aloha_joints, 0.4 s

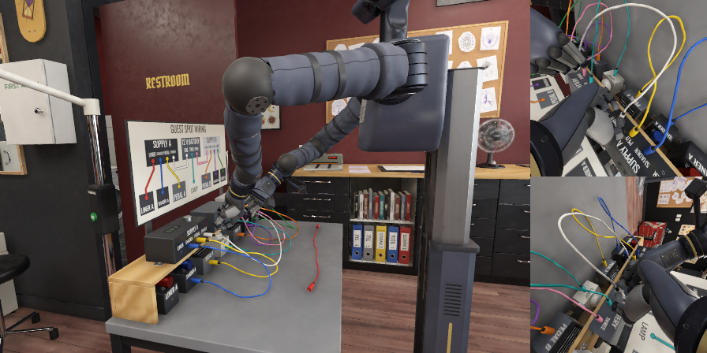R joints 49 30 -86 109 12 -51 -15, 497 5 162, 73 -13 -67, 0 98 -19, 1, tips 16 35 106, 18 57 108, 6 45 62, -10 43 55, -22 42 50. L joints 84 38 -124 105 27 -36 -2, 541 148 146, 64 32 -70, -2 92 40, 7, tips 18 -31 107, 18 -63 108, 6 -43 72, -10 -40 62, -22 -40 56. Torso joints 853. Base. Camera 180 901 435, 26 -95 -16, -96 -26 -3
[1.464, 0.667, -2.165, 1.839, 0.464, -0.631, -0.037, 0.08, 0.018, -0.031, 0.107, 0.018, -0.063, 0.108, 0.006, -0.043, 0.072, -0.010, -0.040, 0.062, -0.022, -0.040, 0.056, 0.850, 0.517, -1.504, 1.903, 0.203, -0.890, -0.261, 0.02, 0.016, 0.035, 0.106, 0.018, 0.057, 0.108, 0.006, 0.045, 0.062, -0.010, 0.043, 0.055, -0.022, 0.042, 0.050, 0.853, 0.000, 0.000, 0.000]

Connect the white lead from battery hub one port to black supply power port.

[1.281, 0.853, -2.022, 2.015, 0.114, -0.785, 0.261, 0.08, 0.018, -0.031, 0.106, 0.017, -0.063, 0.108, 0.006, -0.044, 0.073, -0.010, -0.040, 0.064, -0.022, -0.040, 0.058, 0.862, 0.486, -1.503, 1.858, 0.218, -0.878, -0.269, 0.00, 0.016, 0.040, 0.104, 0.019, 0.053, 0.106, 0.006, 0.044, 0.063, -0.011, 0.042, 0.056, -0.022, 0.042, 0.050, 0.853, 0.000, 0.000, 0.000]
